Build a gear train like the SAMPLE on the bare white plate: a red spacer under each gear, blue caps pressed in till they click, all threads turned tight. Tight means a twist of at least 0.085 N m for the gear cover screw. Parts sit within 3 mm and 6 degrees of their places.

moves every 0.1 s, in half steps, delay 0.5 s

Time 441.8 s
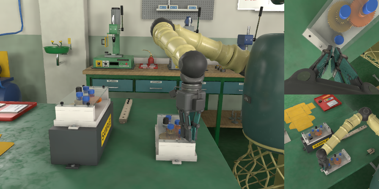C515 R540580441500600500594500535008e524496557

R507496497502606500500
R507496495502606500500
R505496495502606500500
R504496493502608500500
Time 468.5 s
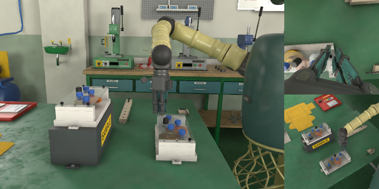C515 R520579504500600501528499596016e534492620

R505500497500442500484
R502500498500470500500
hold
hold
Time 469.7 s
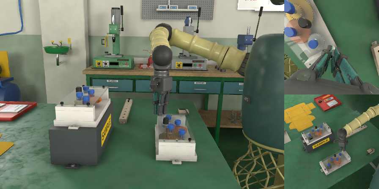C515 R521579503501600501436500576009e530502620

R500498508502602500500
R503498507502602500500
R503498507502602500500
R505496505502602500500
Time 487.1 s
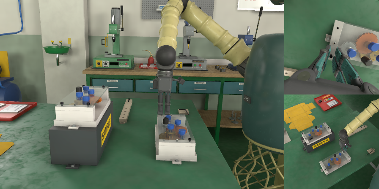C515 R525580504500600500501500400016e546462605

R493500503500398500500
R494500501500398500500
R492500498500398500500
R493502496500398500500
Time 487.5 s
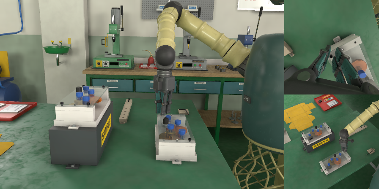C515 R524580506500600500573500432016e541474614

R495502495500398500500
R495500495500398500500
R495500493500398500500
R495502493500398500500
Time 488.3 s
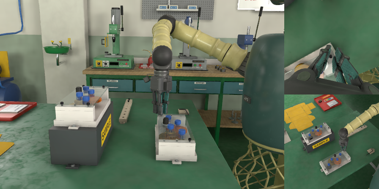C515 R521580505500600500568500574016e534491620

R504500493500406500500
R503500495500422500500
R503500497500446500484
R502500498500474500500e496514499
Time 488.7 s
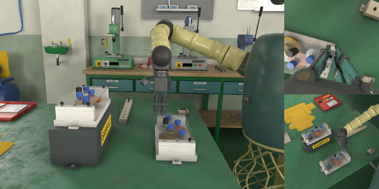C515 R520580504500600500496500600016e531498621

R502500498
hold
R500500500500514500500
R498500502500538500500
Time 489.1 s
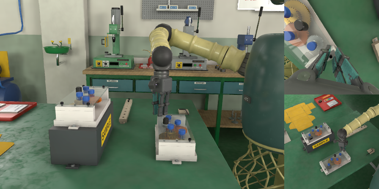C515 R521580502500600501432500574016e529503620

R497500503500562500500
R497500505500584500500
R496500507500598500500
R498500508502600500500
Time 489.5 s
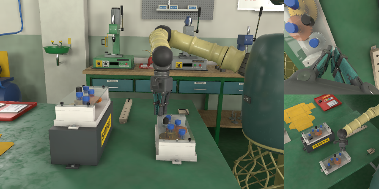C515 R521580502500600501424500565008e529504620

R500500508502600500500
R500500508502602500500e511474498
R503500507502602500500
R505500507502600500500
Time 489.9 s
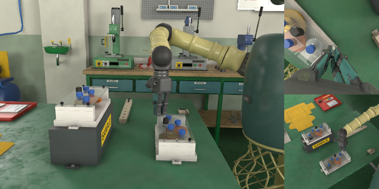C515 R520580503501600500460500592008e530501621

R505500507502600500500
R507500506502602498500
R507498504502602498500
R507498504502600500500
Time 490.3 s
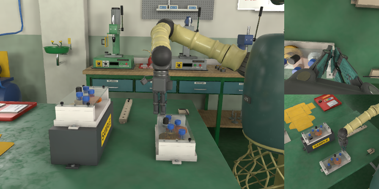C515 R520580505500600500537500593008e533495621

R508498502502600500500
R508498500502602500500e514464485
R508498500502602500500e515462481
R507498497500602500500e518456475
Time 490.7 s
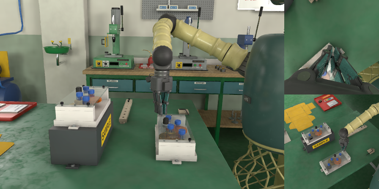C515 R522580506500600500592500540008e536487620

R507498497500602500500
R505498495502604498500
R503498495502606498500
R504498493502606500500
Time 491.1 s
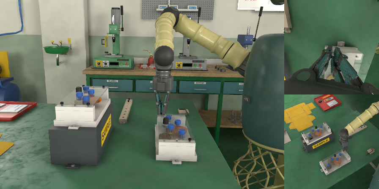C515 R523580506500600500593500464008e539479616

R502498492502608500500
R499496494502610500500
R497496493502612500500
R495496495502610500500
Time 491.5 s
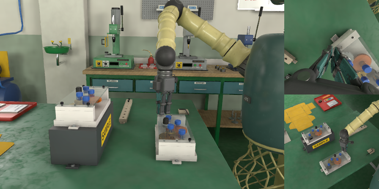C515 R524580505500600500540500408008e543469610

R495496495502594500500
R497496497502572502510
R498496500502544502508
hold
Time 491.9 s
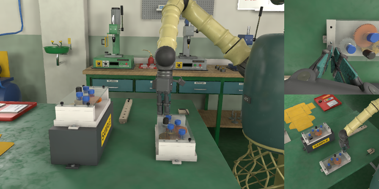C515 R524580503501600500459500409008e549457600

R500500500500502500500
hold
R500500498
hold
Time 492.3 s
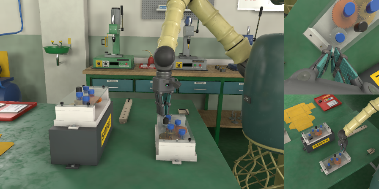C515 R523580502501600500409501458010e556448589

hold
hold
R502500500500476500500
R504500501500450500500
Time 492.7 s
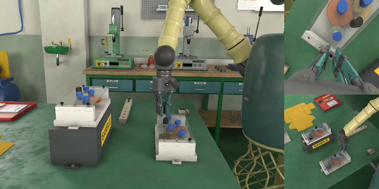C515 R523580502500600500406500465016e557446588

R505502505500428500500
R505500505500410500500
R507502506500402500500
R505502507500402500500
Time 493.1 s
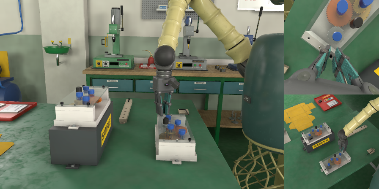C515 R523580502500600501408500462016e556447589

R501500506500402500500
R501500506500404500500
R501502506500420500500
R499502504500440500484
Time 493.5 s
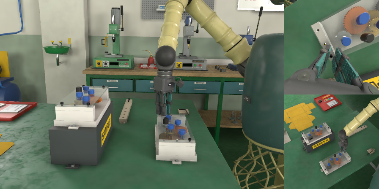C515 R524580503500600501445500416016e550456600

R500500502500468500500
R500500500
hold
R500500500500504500500
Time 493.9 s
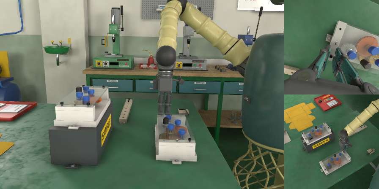C515 R525580504500600500508501400016e545464607

R500500500500524500500
R500498498500548500500
R501498496502572500500
R499498494502592500500
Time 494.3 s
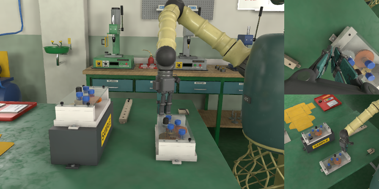C515 R525580505500600500536500407009e543468610

R497498493502602500500
R495498493500602500500
R495498495500602500500
R495498497502598500500
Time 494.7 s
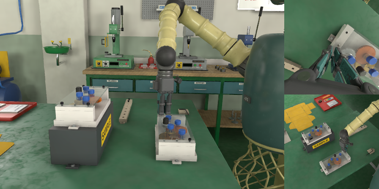C515 R525580504500600500518500402008e544466608

R497498497502582500500
R497498497502560500510
R498498500500534500507
hold
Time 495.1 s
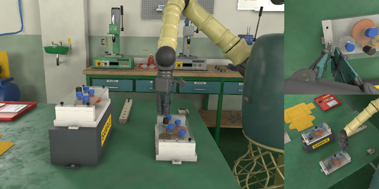C515 R524581503500600500449500414009e550456599

hold
hold
hold
R501478494
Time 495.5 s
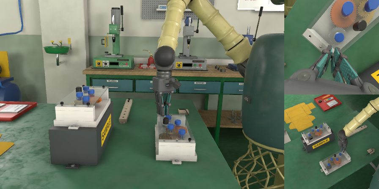C515 R523580502501600500407501462015e556447589

R504458491500496500520
R507458485502480500500
R506470481500460500500
R504484482500442500500
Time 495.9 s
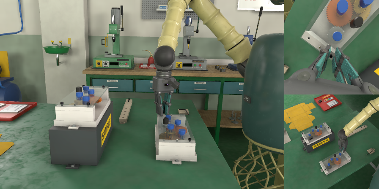C515 R523580502500600500407500465016e556447589

R503492488500430500500
R504496491500426500500
R505496489500428500500
R505496487500428500500
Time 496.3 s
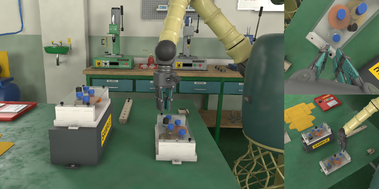C515 R524574500500600501409500458030e558445590

R505496489500426500500
R505496489500426500500
R505498487498426500500
R505498487500426498500
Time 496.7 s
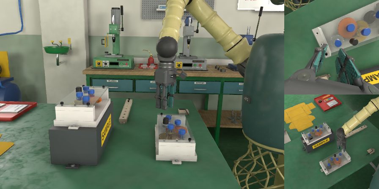C515 R525571497500600501441501419036e553452596

R505498487500428500500
R505498485500428500500
R507498485500426500500
R506498483500426500500
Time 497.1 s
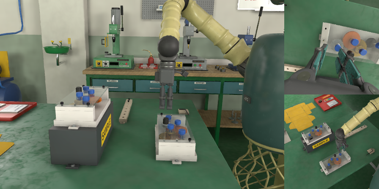C515 R526570495500600501494501400036e547460600

R506500483500426500500
R506500483498426500500
R505500485498428500500
R505500487500428500500
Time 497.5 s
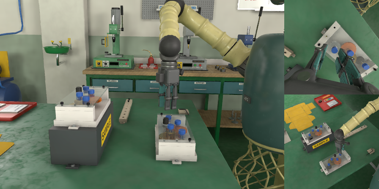C515 R527569492500600501549501413036e541468602

R505498485500426500500
R507500485500426500500
R505502487500426500500
R505502487500426500500
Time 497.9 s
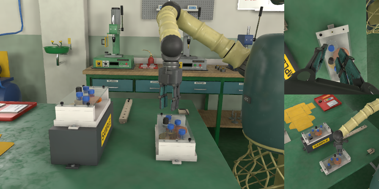C515 R528569488500600500588500453036e536475602

R505500487500426500500e480538496
R505500489500426500500e482536496
R504502491500428500500
R505502489500428500500
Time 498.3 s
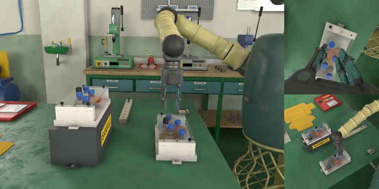C515 R530569485500600500600500508036e532481601

R505502489500426500500
R504504491500428500500
R505506489500434500500
R506518483500460500500
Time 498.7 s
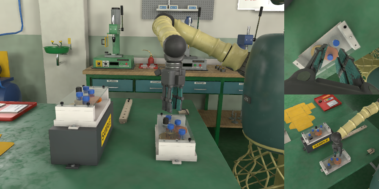C515 R531569482500600500579500561036e529489600

R509530479
R505522485
hold
hold
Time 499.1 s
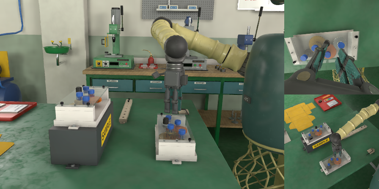C515 R531570480500600501534499594036e526495599

R502500500
hold
R500510500
R500520502
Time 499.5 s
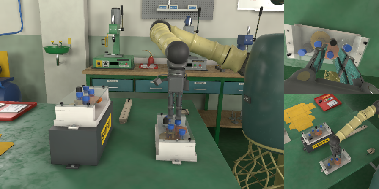C515 R533574477500600501517499599036e524498595

R500524500
R500520500
R500512500
hold
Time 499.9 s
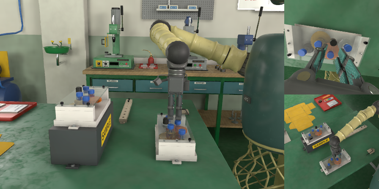C515 R533574477500600501517499598036e524498595

hold
R500500500500500500464
hold
hold
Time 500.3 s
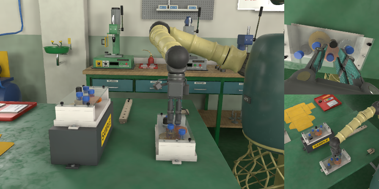C515 R533579477500600501517499598036e523500594

R502500502500500500500
hold
hold
R502496502
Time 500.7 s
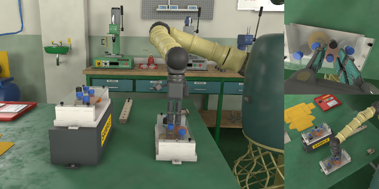C515 R532579477500600501517499598034e523500594

R500490502
R500486502
R500480502e502498502
R500478502
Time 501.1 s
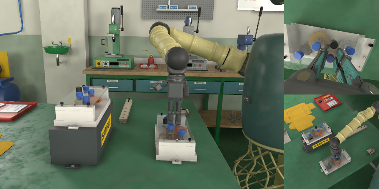C515 R532579477500600500516500599023e523501595

R500480502
hold
R500496500
hold
hold
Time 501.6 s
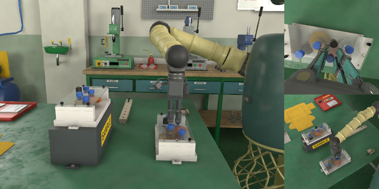C515 R533577477500600500517500599023e523500595

R501506496
R501514496
R500516498
R500514500
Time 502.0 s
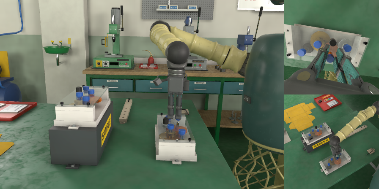C515 R533574477500600500517500599023e524499595

R500512500
R500512500
R500510500
R500508500
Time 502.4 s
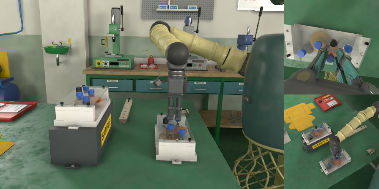C515 R532576476500600500517500599023e523500595

hold
hold
hold
R500512498
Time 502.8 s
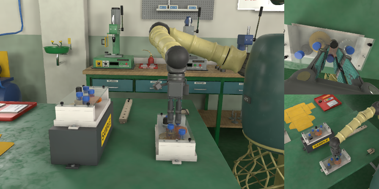C515 R532579476500600500517500599023e523501594

R500518498
R500520498
R500518498
hold
